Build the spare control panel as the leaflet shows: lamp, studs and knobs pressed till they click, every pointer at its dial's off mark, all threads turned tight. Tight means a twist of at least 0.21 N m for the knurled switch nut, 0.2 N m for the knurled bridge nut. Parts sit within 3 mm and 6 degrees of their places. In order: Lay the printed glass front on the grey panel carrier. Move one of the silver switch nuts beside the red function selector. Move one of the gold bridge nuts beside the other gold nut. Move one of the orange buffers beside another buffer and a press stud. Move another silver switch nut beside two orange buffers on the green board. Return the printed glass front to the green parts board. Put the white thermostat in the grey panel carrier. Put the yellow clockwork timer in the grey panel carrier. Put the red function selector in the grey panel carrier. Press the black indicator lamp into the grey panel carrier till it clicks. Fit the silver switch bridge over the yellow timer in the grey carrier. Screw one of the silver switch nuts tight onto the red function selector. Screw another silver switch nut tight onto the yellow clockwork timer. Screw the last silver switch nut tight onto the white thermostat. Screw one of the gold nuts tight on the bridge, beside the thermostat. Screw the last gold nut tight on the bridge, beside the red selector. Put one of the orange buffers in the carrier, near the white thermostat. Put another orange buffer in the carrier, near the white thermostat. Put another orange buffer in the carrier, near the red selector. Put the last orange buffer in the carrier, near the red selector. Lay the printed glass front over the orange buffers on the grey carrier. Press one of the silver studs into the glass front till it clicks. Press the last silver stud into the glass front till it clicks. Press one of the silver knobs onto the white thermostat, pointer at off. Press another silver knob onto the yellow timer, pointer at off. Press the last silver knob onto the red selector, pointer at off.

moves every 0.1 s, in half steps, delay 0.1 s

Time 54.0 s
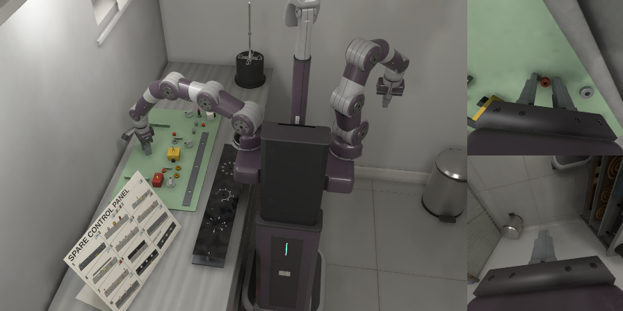C544 R642795625504598520401500517000e597703573 L389871643500600500449500586032e434764623

L500498500500500500480
hold
L502498498
hold
hold
L502498500500500500496
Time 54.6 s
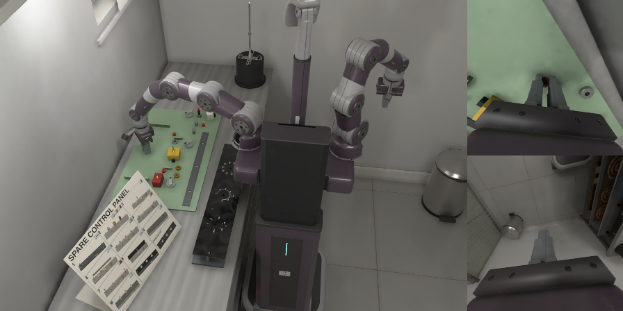C544 R642795625504598520401500517000e597703573 L389871643500600500449500586015e434764623

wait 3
L502486498
L506472501
L522456513500506500500
L548448531500512500500
L577462554500518500500
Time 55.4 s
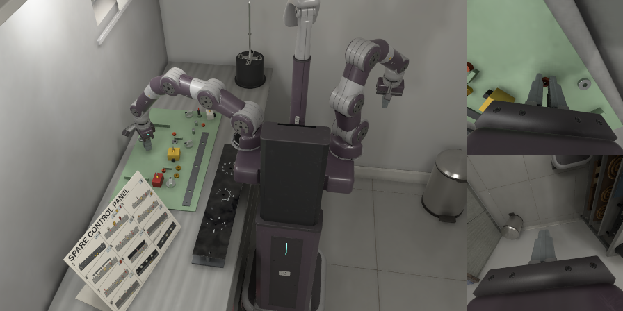C544 R642795625504598520401500517000e597703573 L393863646500600500452500588015e438756625

L601484569500524498500
L612498577500528498500
L612502579500528498500
L610508577500528498500
L603516570500526498500
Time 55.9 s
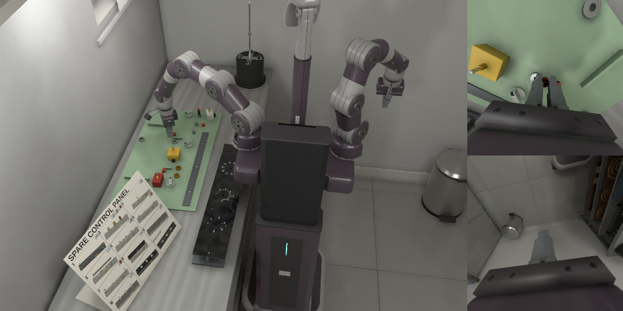C544 R642795625504598520401500517000e596703573 L420862666500600499474500596015e452748638

L568536544500518498500
L532552519
L508540503
L502516500
hold
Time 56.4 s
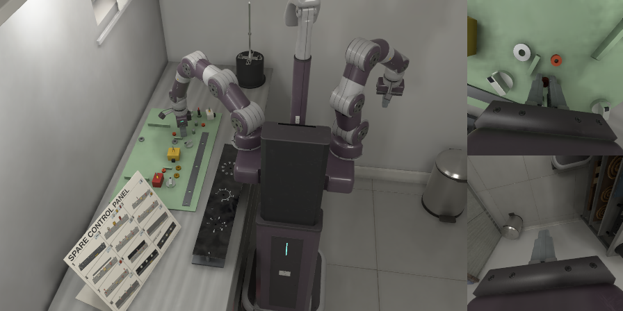C544 R642795625504598520401500517000e597703573 L429871672501600499481501598015e455754644

hold
hold
hold
L502500498500500500515
hold
hold
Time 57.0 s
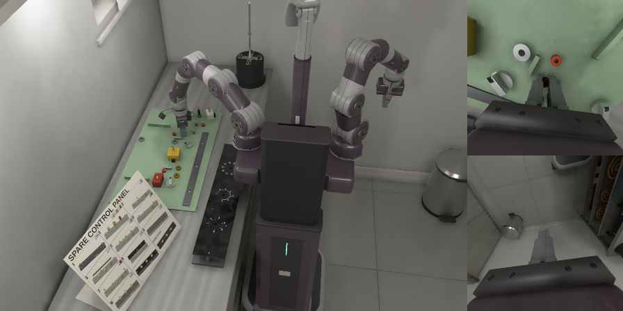C544 R642795625504598520401500517000e597703573 L429871672501600499481501598030e455754644

hold
L500490500502500500500
L500480498
L490470497502486500512
L475466494502460498500
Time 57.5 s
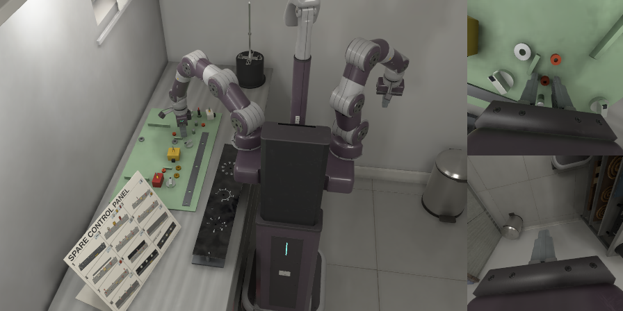C544 R642795625504598520401500517000e597703573 L428868672500600501478499598040e455752643

L457470488503434494500
L443478486505418491500
L437486487505408491500
L433486490507406493500
L435486489509406495500
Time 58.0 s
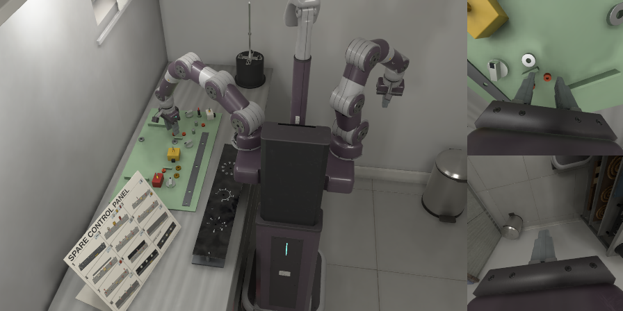C544 R642795625504598520401500517000e597703573 L414863669505600507418500558042e448753637

L435484489508406497500
L435486489508406497500
L431486488510406499500
L431486488510406501500
L431486486510406503500
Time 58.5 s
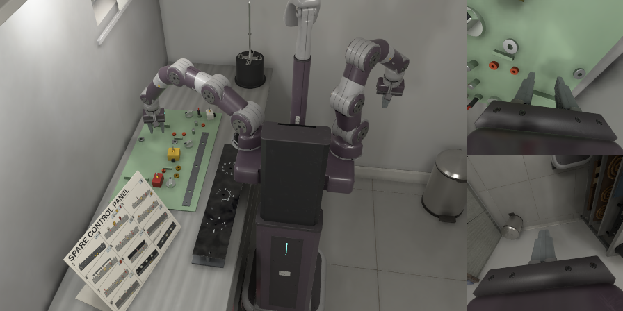C544 R642795625504598520401500517000e597703573 L396860666496599516403500476042e442755630

L431486486509406505500
L431486486507406505500
L441492487505418505500
L455500489505438507500
L473506492503462505500
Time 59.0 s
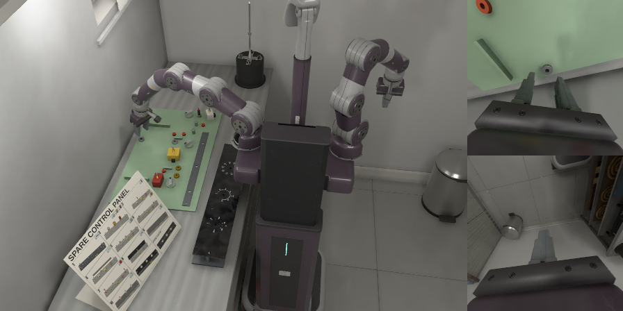C544 R642795625504598520401500517000e597703573 L380858663481597513445500416042e439758629

hold
L498500498500496502500
L502498498
hold
hold
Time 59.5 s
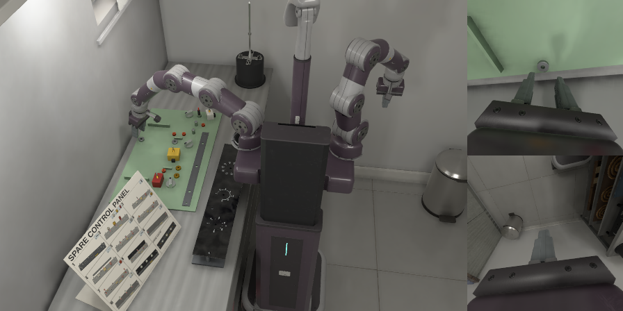C544 R642795625504598520401500517000e597703573 L378859663479597512452500412042e438759629

hold
L503520505
L507542509
L507550509
L505540505
L504526503500500500500
